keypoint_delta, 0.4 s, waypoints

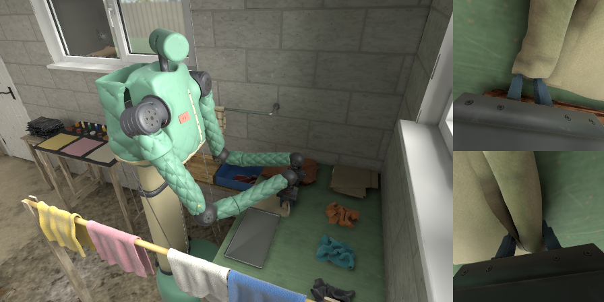R 286 1157 1213, 0 100 0, 92 0 -40, 43. L 367 1151 1378, 0 100 0, -92 0 40, 21. Base. Camera 1974, -3 53 85, 100 6 0

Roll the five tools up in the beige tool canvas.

R500500500505500499496500502 L496500492504499497496499501 B500500500
